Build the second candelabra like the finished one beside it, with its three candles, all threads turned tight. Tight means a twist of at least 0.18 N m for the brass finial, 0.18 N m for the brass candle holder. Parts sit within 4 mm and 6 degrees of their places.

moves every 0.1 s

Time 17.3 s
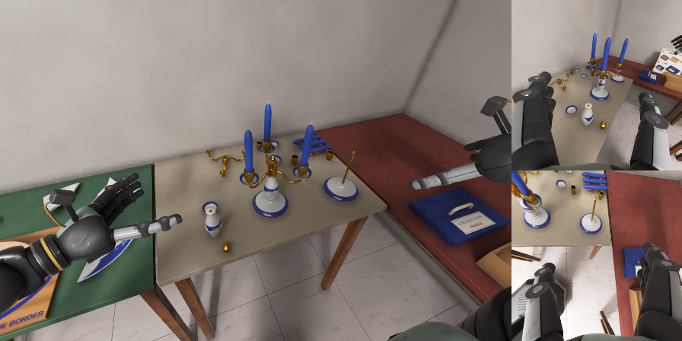C541 R596573331495578563592479534126t500425645i523574647m500574647r477574647e638545232 L448584322564511576577496436126t500576645i523426647m500426647r477426647e393627213

R500499499 L500499499
R500493499e500495498
R499485498e496483495
R499476498e493473491
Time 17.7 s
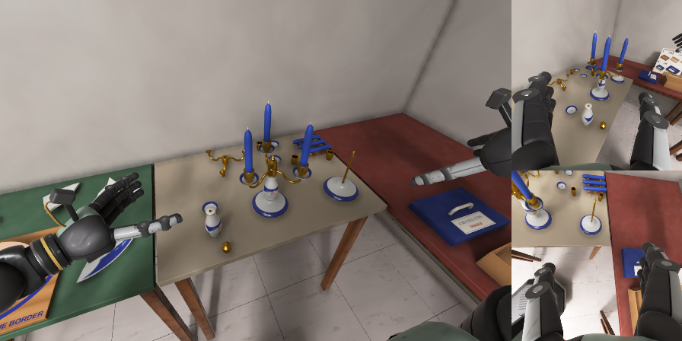C541 R596569331495578562592479534126t500425645i523574647m500574647r477574647e638542231 L448584322564512576577496436126t500576645i523426647m500426647r477426647e393627214

R499471498e489466487
R499472499e488468486 L499500498
R499478499e490477490
R500484499
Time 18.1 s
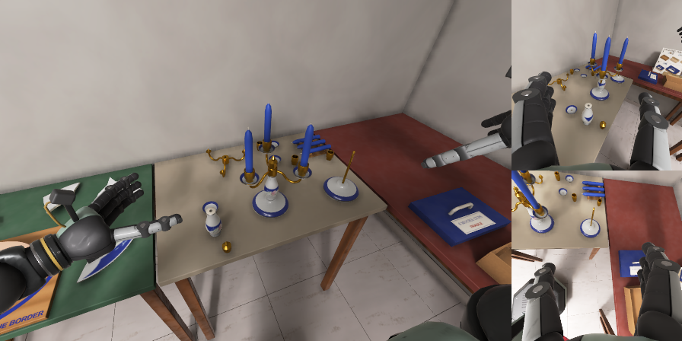C541 R596558331495578562592479533126t500425645i523574647m500574647r477574647e633528226 L448584322564511576577496436126t500576645i523426647m500426647r477426647e394627214

R500489499
R500492499
R500494499
hold
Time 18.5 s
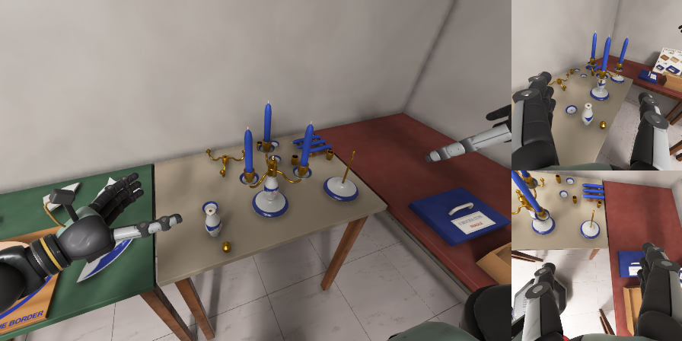C541 R596555331494578562592480534126t500425645i523574647m500574647r477574647e632526226 L448584322564511576577496436126t500576645i523426647m500426647r477426647e393626214

R500498498
hold
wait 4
R500498498
R500498497
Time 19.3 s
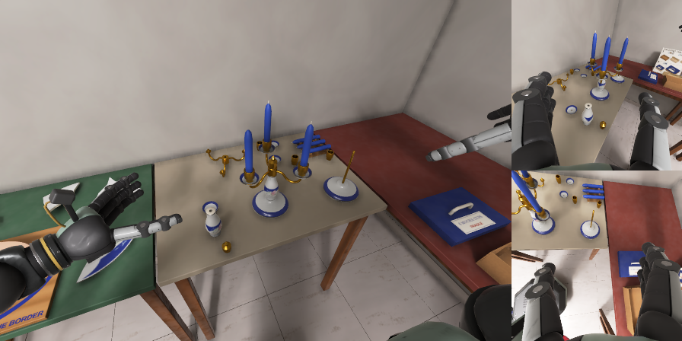C541 R596555331494578563592480533126t500425645i523574647m500574647r477574647e632526226 L448584322564512576577496436126t500576645i523426647m500426647r477426647e393626214

hold
hold
hold
R499500499
R499501499500500501500
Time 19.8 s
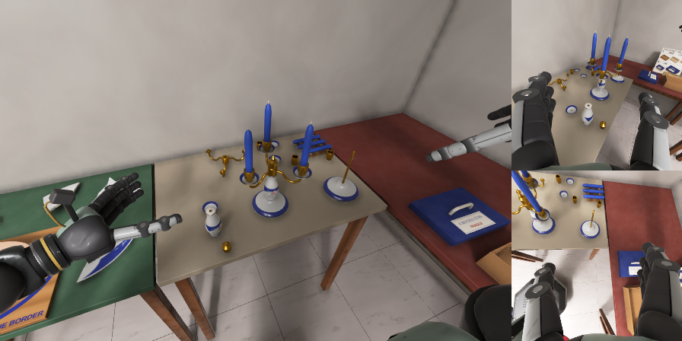C541 R596555331494578562592480533126t500425645i523574647m500574647r477574647e632526226 L448584322564511576577496436126t500576645i523426647m500426647r477426647e393626214

R498503500500500502500
R497506501500500504500e505510505
R496508502499500506500e507513508
R495511503499499507500e507516509
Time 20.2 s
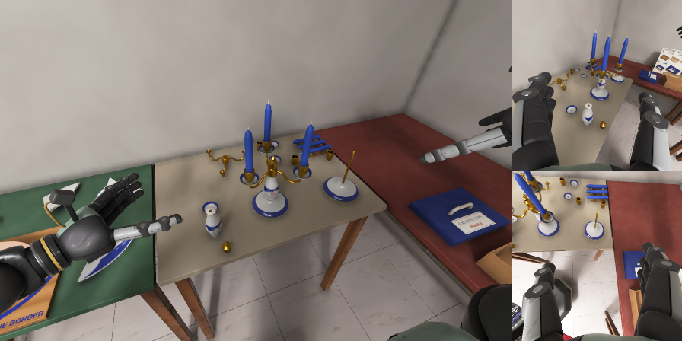C541 R594558332489578562593487534126t500425645i523574647m500574647r477574647e634530228 L448584322564511576577496436126t500576645i523426647m500426647r477426647e393627214

R492513504498499508500e509519511
R489515505498499509500e509521515
R486516506497498510500e510524519
R482517507497498511500e509525520
